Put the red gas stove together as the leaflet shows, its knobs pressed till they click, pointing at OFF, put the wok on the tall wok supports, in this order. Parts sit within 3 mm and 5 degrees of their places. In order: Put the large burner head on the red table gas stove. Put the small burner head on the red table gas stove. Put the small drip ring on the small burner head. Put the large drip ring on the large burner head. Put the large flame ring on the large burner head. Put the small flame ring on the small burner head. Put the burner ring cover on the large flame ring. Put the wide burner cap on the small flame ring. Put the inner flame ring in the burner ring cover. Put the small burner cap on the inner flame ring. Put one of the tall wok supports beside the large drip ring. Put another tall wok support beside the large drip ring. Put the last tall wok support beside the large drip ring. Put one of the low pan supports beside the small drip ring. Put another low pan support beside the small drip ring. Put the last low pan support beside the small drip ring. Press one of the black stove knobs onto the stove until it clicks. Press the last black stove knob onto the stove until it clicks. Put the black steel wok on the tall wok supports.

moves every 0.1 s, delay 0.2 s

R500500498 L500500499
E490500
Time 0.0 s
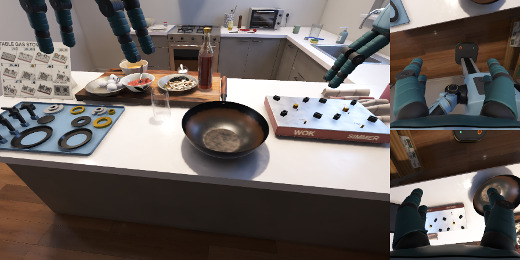C538 R584534330500600500404500529112t519434631i519566631m481566631r481434631e582507259 L468514316500600500596500471112t519566631i519434631m481434631r481566631e417497273 E517538

E466501
L500499498 E432503
E399504
E377505
E373505
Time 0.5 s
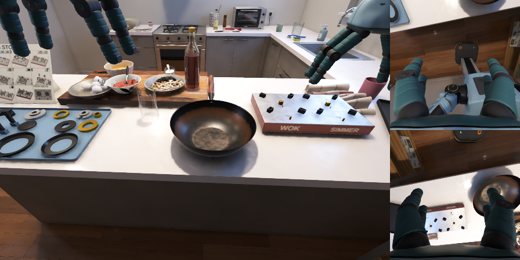C538 R572534339500600500402500519112t519434631i519566631m481566631r481434631e579507267 L459514312500600500598500481112t519566631i519434631m481434631r481566631e413497263 E511538

E387504
E417503
hold
hold
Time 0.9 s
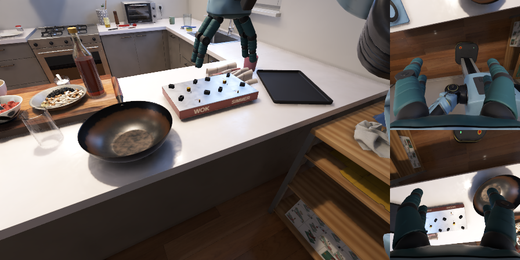C539 R510533360500600500405500468112t519434631i519566631m481566631r481434631e551506301 L424514281500600500595500531112t519566631i519434631m481434631r481566631e408497217 E481540

hold
hold
hold
hold
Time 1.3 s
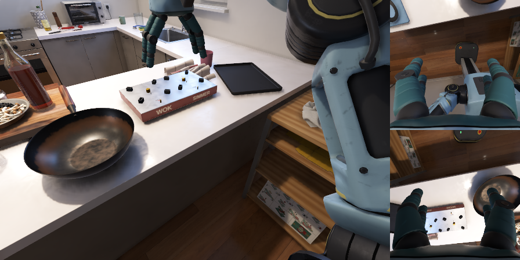C540 R489533360500600500412500453112t519434631i519566631m481566631r481434631e539506308 L417514268500600500589500546112t519566631i519434631m481434631r481566631e412496202 E472540

hold
E505500
E523500
E550499
E583498
E613497
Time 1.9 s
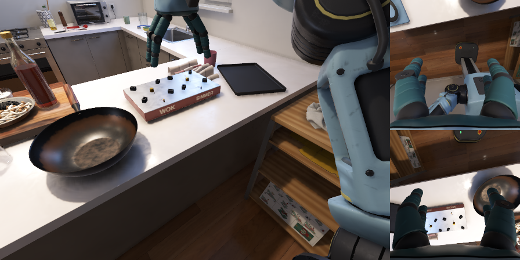C540 R495533360500600500410500457112t519434631i519566631m481566631r481434631e542506306 L419514272500600500590500543112t519566631i519434631m481434631r481566631e411496206 E475540

E638497
E654496
E662496
E660496
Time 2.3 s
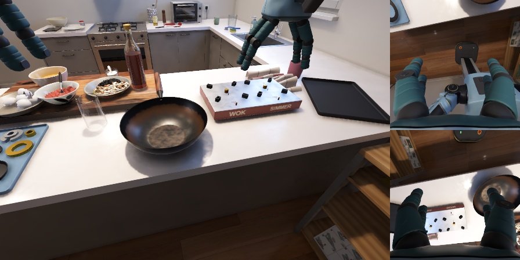C539 R554534349500600500400500503112t519434631i519566631m481566631r481434631e572506279 L446514304500600500600500497112t519566631i519434631m481434631r481566631e409497249 E501539

E648497
E627497
E599498
E565498
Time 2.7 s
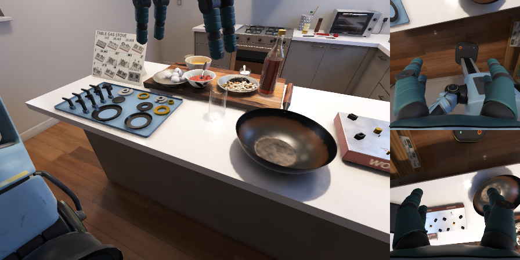C538 R616534291500600500423500564112t519434631i519566631m481566631r481434631e587507225 L503514322500600500577500436112t519566631i519434631m481434631r481566631e440497301 E539538

hold
hold
hold
hold
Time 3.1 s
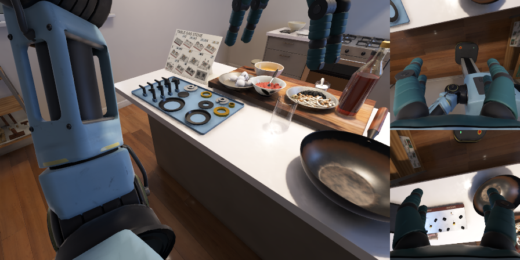C538 R628534256500600500444500583112t519434631i519566631m481566631r481434631e582507202 L529514318500600500556500417112t519566631i519434631m481434631r481566631e462497315 E556538

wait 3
E490503
E467510
E434520
E400531
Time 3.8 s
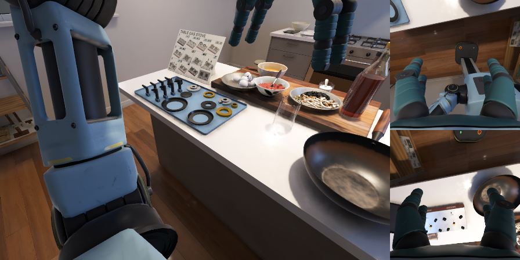C538 R628534258500600500443500582112t519434631i519566631m481566631r481434631e583507202 L528514318500600500557500418112t519566631i519434631m481434631r481566631e462497315 E555538

E374538
E361542
E362542
E378537
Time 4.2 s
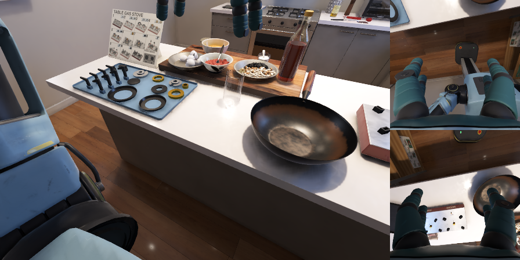C545 R606532307500600500415500553112t519434631i519566631m481566631r481434631e587504238 L491512323500600500585500447112t519566631i519434631m481434631r481566631e431495294 E532545

E408528
E445517
hold
hold
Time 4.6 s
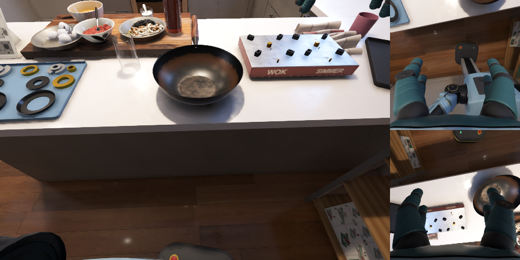C553 R562529348500600500400500509112t519434631i519566631m481566631r481434631e575502277 L452509311500600500600500490112t519566631i519434631m481434631r481566631e411492258 E505553

hold
hold
hold
hold
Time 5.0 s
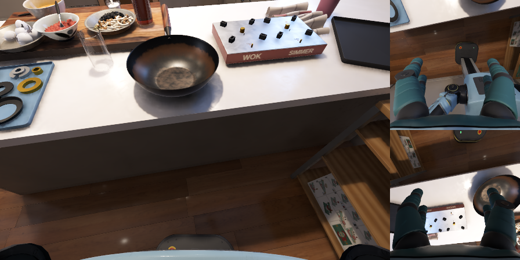C555 R551529353500600500400500500112t519434631i519566631m481566631r481434631e571501284 L445509306500600500600500499112t519566631i519434631m481434631r481566631e409492250 E500555

R500498499 L500499499
R500493499e499495502 L500494499e500494501
R500485499e499487501 L500485499e500485501
R500476498e499478501 L501476498e501477501
R501470498e497474502 L501470498e502472502
R501469498e497473502 L501469498e502471502
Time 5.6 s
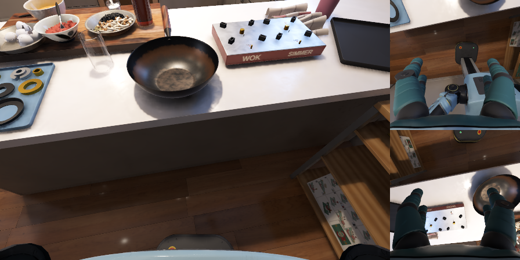C555 R551528353500600500400500500112t519434631i519566631m481566631r481434631e570503285 L445509306500600500600500499112t519566631i519434631m481434631r481566631e409493250 E500555

R501473498e500472501 L500473499e500472501
R500482499e501480501 L500482499e499479501
hold
hold
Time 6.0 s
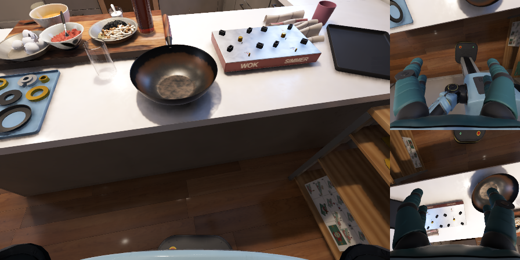C555 R551528353500600500400500500112t519434631i519566631m481566631r481434631e570502285 L445509306500600500600500499112t519566631i519434631m481434631r481566631e409492250 E500555

hold
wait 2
L497498498501498499500
L490496496502493498500
L480493494504487496500
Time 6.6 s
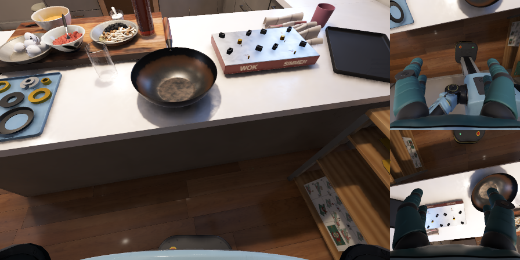C555 R551529353500600500400500500112t519434631i519566631m481566631r481434631e570502285 L445509306500600500600500499112t519566631i519434631m481434631r481566631e409492250 E500555

L468491491506479494500
L456490488507472491500
L446492485508466487500
L438496482508461483500
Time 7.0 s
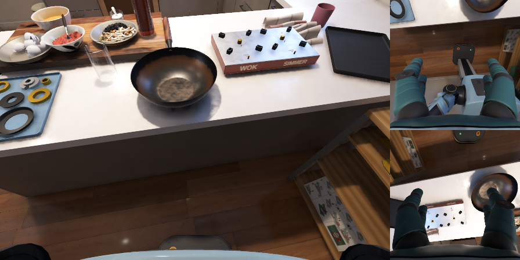C555 R551529353500600500400500500112t519434631i519566631m481566631r481434631e570502284 L440508305504600504599496511112t519566631i519434631m481434631r481566631e405493247 E500555

L433502481507456479500
L432510481504454474500e459547467
L436520484501454470500
L444529489497456466500
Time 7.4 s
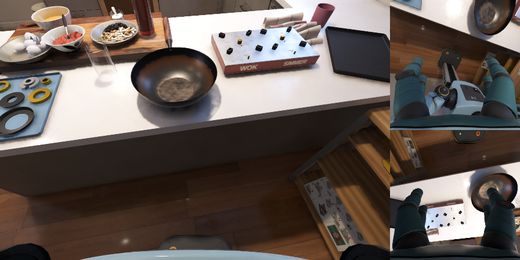C555 R551529354500600500400500500112t519434631i519566631m481566631r481434631e570502285 L421506301517597517585477548112t519566631i519434631m481434631r481566631e394502237 E500555

L457537499493459464500
L475541510488464462500
L497542523484470463500
L521536533480477466500e485565546
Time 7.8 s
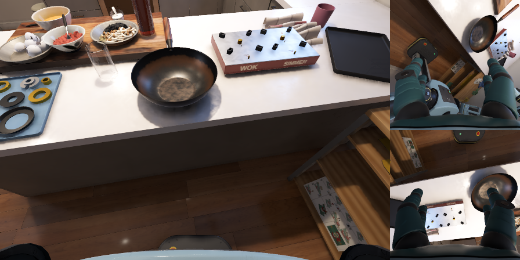C555 R551528354500600500400500500112t519434631i519566631m481566631r481434631e571502285 L401515298543585531532454583112t519566631i519434631m481434631r481566631e378528231 E500555

Re500500499 L545528541477484471500e495554562
Re499500500 L567524549473487478500e506541576
Re498500501 L579529558469488487500e516527584
Re499501501 L584541566465488497500e524513583
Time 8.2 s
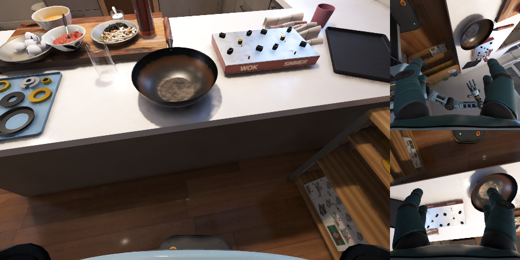C555 R551528354500600500400500500112t519434631i519566631m481566631r481434631e571502285 L405525307562572530496465594112t519566631i519434631m481434631r481566631e374544242 E500555

Re499501501 L582555567464486505500e530502574
Re498501502 L579565561467485513500e533496565
L574568550472484519500e536492556
L567568540477484524500e537488549
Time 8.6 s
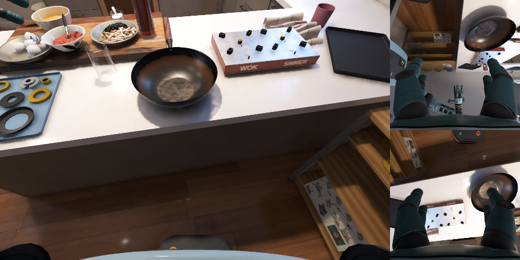C555 R551529354500600500400500500112t519434631i519566631m481566631r481434631e571502284 L430537326566574512481502598112t519566631i519434631m481434631r481566631e380551267 E500555

L559565531483484527500e539484545
L549560524488484529500e538482538
L538554519493485529500e536481531
L527547516497486528500e533482525
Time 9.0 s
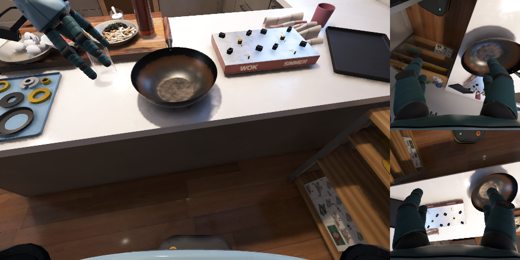C555 R551528353500600500400500500112t519434631i519566631m481566631r481434631e571501284 L451559341547588497462524589112t519566631i519434631m481434631r481566631e392547284 E500555

L518539513501488525500e530482520
L511531511503489522500e525486515
L506523509503492518500e521488511
L503516507503494513500e516491508
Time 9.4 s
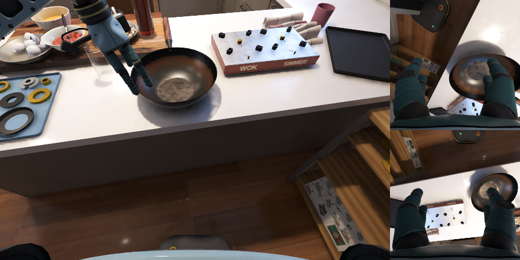C555 R551529353500600500400500500112t519434631i519566631m481566631r481434631e570501284 L461576346518598495443514581112t519566631i519434631m481434631r481566631e402542293 E500555

L501509504502496508500
L500505501
L499502500501499502500
L499500499
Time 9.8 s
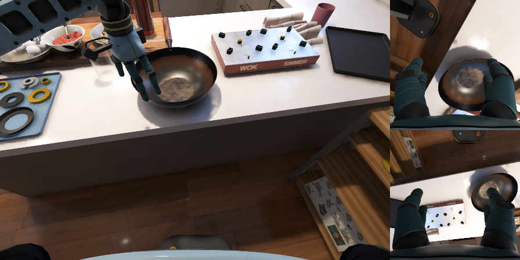C555 R551528353500600500400500500112t519434631i519566631m481566631r481434631e570501284 L463582349501600499435502576112t519566631i519434631m481434631r481566631e408538296 E500555

hold
hold
hold
hold
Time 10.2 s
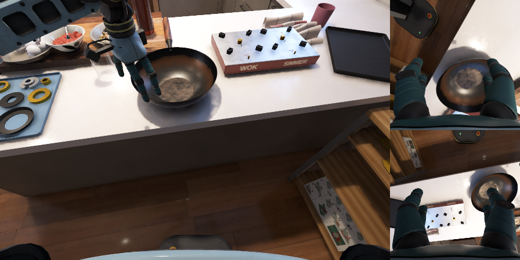C555 R551528353500600500400500500112t519434631i519566631m481566631r481434631e570501284 L462582350500600500434500575112t519566631i519434631m481434631r481566631e408538296 E500555

hold
L500499498
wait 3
B501501501
B505505504
B511511509
L498501500 B517518514
B522524519
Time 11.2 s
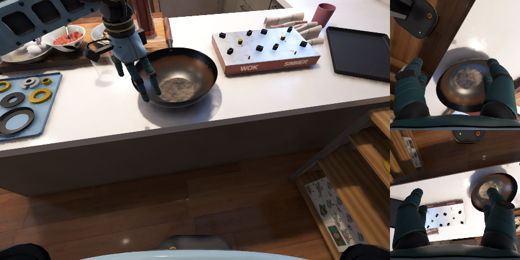C555 R551528353500600500400500500112t519434631i519566631m481566631r481434631e570501285 L462582350500600500434500575112t519566631i519434631m481434631r481566631e407538297 E500555

B527530523
B531535528
B535539531
B539543535
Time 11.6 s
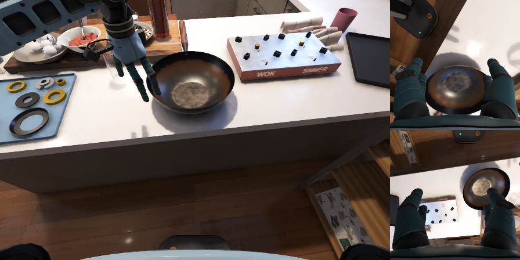C555 R551529354500600500400500500112t519434631i519566631m481566631r481434631e569502285 L462582350500600500434500575112t519566631i519434631m481434631r481566631e407538296 E500555

B543547537
B545551540
B547553541
B548554543
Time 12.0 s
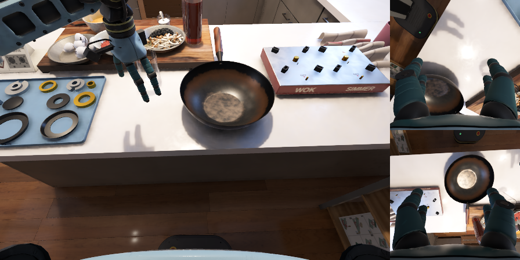C555 R551529353500600500400500500112t519434631i519566631m481566631r481434631e569501285 L462582350500600500434500575112t519566631i519434631m481434631r481566631e407538297 E500555

B549555544
B549556544
B549555543
B547553542
